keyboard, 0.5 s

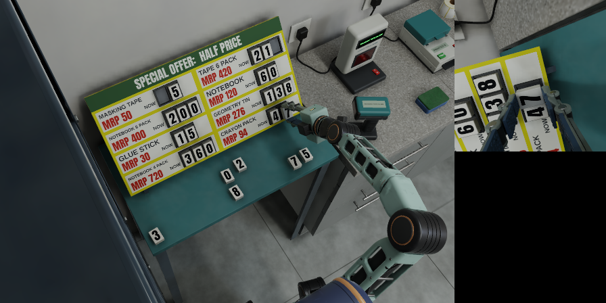R 224 1242 832, -38 64 67, 32 77 -56, 41. Base. Camera 1334, 1 87 48, 100 -2 0

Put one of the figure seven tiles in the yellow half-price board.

> a5 f7 w8 x9
